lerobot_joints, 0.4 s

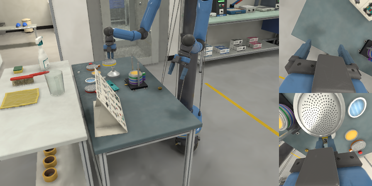R joints 13 20 89 0 -109 -51, 540 -321 178, 0 0 -100, 63 -78 0, 17. L joints 17 9 109 11 -94 -22, 547 316 226, 43 -6 -90, -14 -99 0, 93. Torso joints 779. Base. Camera 1652 1052 822, -63 -61 -48, -68 73 -2
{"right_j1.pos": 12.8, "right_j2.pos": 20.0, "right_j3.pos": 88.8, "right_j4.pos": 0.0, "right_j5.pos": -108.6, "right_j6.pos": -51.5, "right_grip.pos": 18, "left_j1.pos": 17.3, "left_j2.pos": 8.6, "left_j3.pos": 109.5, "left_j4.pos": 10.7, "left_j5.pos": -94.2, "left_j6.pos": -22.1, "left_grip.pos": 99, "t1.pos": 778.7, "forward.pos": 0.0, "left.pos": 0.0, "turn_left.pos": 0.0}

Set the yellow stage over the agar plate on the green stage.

{"right_j1.pos": 12.6, "right_j2.pos": 20.0, "right_j3.pos": 88.9, "right_j4.pos": 0.1, "right_j5.pos": -108.6, "right_j6.pos": -51.3, "right_grip.pos": 0, "left_j1.pos": 17.5, "left_j2.pos": 8.7, "left_j3.pos": 109.1, "left_j4.pos": 10.9, "left_j5.pos": -94.1, "left_j6.pos": -22.3, "left_grip.pos": 99, "t1.pos": 778.8, "forward.pos": -9.4, "left.pos": -24.2, "turn_left.pos": 0.0}
